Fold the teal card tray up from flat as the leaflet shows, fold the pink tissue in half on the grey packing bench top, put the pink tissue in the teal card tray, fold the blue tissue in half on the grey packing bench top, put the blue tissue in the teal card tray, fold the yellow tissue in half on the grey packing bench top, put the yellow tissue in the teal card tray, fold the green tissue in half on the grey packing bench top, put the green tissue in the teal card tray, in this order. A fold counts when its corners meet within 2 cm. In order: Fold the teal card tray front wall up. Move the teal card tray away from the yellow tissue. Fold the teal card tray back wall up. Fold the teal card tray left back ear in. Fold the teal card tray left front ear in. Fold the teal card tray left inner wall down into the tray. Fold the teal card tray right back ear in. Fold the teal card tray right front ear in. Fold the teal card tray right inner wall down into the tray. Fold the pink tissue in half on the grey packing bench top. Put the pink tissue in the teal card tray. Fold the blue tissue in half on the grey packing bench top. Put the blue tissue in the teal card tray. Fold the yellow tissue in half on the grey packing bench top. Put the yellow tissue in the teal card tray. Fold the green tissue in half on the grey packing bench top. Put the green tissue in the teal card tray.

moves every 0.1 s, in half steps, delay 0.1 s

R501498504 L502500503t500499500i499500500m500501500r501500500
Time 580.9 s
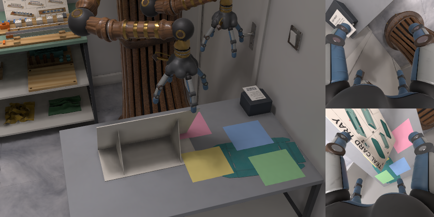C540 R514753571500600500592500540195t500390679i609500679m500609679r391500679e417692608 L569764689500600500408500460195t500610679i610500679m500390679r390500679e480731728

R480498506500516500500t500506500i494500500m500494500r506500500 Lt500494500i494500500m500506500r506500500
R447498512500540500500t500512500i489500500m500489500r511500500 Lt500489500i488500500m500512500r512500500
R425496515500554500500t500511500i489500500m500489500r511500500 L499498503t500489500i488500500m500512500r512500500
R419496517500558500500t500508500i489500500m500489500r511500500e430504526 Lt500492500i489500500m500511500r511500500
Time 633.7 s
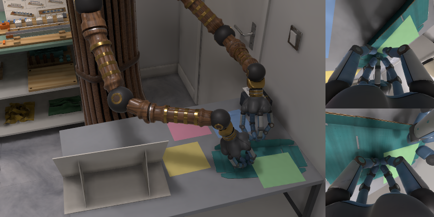C540 R584828550547588506572466440010t500486677i516500679m500516679r486498678e452765577 L598814574504587450600500509030t500525679i525500679m500475679r476500679e574764710

R498526511 Lt500507500
R498508511r462496512
R498492508t500477508i502500500m500502500r461496511
R510486493488492501500t500477506i506500500m500506500r460497508
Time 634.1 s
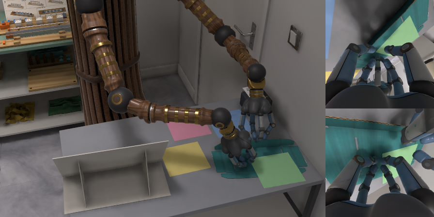C540 R585826552546588507573466440020t500477681i516500679m500516679r478498682e452765577 L599815574504587450600500509044t500532679i531500679m500468679r468500679e574764710

R525488476472480502500t500484503r467498505
R537494465464474500500t500493500r477500502 L498496504511484505500
R543500463463472499500t500501498r492501500e542462491 L498494504523462513500
R543502463460472498500t500505498r521503495e542464493 L498494504530452516500
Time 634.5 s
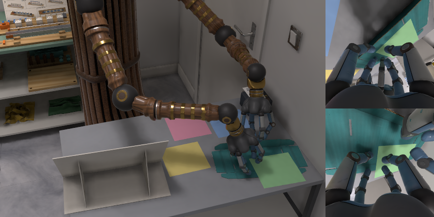C540 R590824547545589498580459456042t500460685i522500679m500522679r446496688e457760575 L599815574505588453599502514045t500532679i532500679m500468679r468500679e575764709

R543500463460472498500t500507498r530504493 L497500507533450516500
R541498464460472498500t500508498r527503493 L498502508533450516500
R542498466460472498500t500510497 L500504507532448515500
R544498465460472498500t500509497 L500506507532448515500
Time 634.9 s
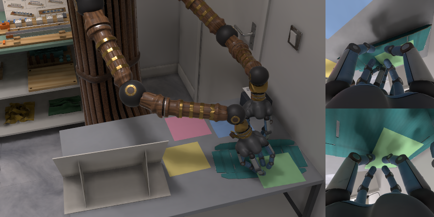C540 R601824537548586481586450491033t500470681i522500679m500522679r474500681e464753574 L599815576506598480584506554045t500532679i532500679m500468679r468500679e574755694

R541500464461472500500 L497508507533452516500
R541500464461472500500r501500499 L498504504522468511500
R541500464462474497500
R527498479473482496500 L499498506
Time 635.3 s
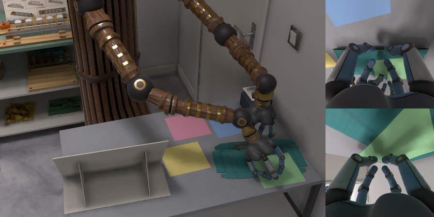C540 R611825528553579469585452523025t500477679i522500679m500522679r477500679e472749575 L599817577499600500564500577045t500532679i532500679m500468679r468500679e569745678

R509496496
hold
hold
hold
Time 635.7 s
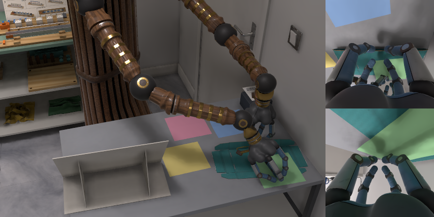C540 R613824526555576465583454532025t500477679i522500679m500522679r478500679e475748577 L599816577500600500564500576045t500532679i532500679m500468679r468500679e569745679

hold
hold
R498496504 L496496505
hold
hold
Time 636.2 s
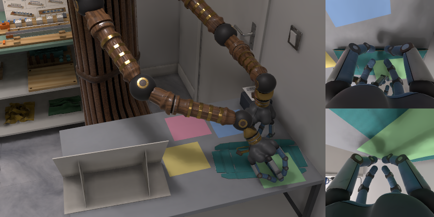C540 R613824526556576465583454532025t500477679i522500679m500522679r478500679e475748577 L598816577500600500565500576045t500532679i532500679m500468679r468500679e569745679

L499498503
hold
R499502503 L499506503
R505508497 L499528503
R508514494 L500546500500498500500
R505514497 L501550497
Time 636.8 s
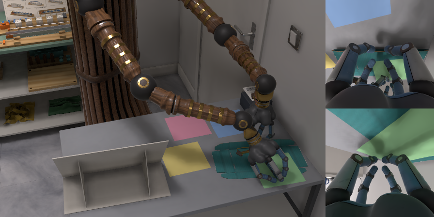C540 R614825525556576466583454532025t500477679i522500679m500522679r478500679e476748577 L598819578500600500565500576045t500532679i532500679m500468679r468500679e569746678

R499512503 L499540496t500496500i496500500m500504500r504500500
L499522498t500495500i495500500m500505500r505500500
L498508501t500495500i495500500m500505500r505500500
Lt500495500i495500500m500506500r506500500
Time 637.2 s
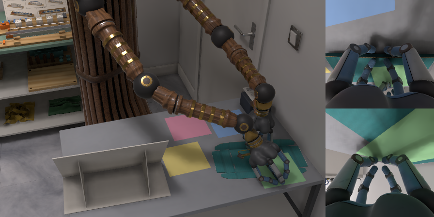C540 R615828524556576465583454532023t500480678i522501678m500522679r478500679e478747579 L599828576499600500564500577041t500530679i530500679m500469679r470500679e565746675

Rt500497502 Lt500495500i495500500m500506500r505500500
Ri501499501 Lt500495500i495500500m500506500r506500500
Rt500496502 Lt500495500i494500500m500506500r506500500
Lt500495500i494500500m500506500r506500500
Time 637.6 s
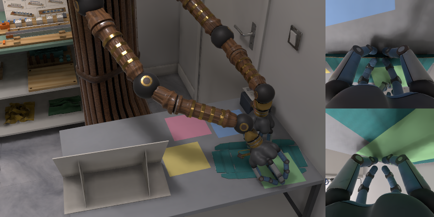C540 R615828524556575465583454532023t500480678i522501678m500522679r478500679e478747579 L599828576500600500564500577028t500523679i524500679m500476679r476500679e565746675

Rt500495502i501498500 Lt500495500i494500499m500506499r506500499
Lt500495500i494500499m500506499r506500499
Rt500495503i502498501 Lt500495500i494500500m500506500r506500500
Rt500495503i502499501 Lt500495500m500505500r505500500
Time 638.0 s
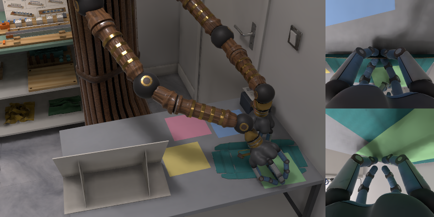C540 R615827524556575465583454532023t500479678i522500679m500522679r478500679e478747579 L599828576500600500564500577014t500517679i517500679m500483679r483500679e565746675

Rt500494503 Lt500499500i495500500m500500499r503500500
Lt500493495i489500493m500511493r511500493
Lt500483489i476499483m500525483r525500483
Lt500475482i466499472m500536473r535501472
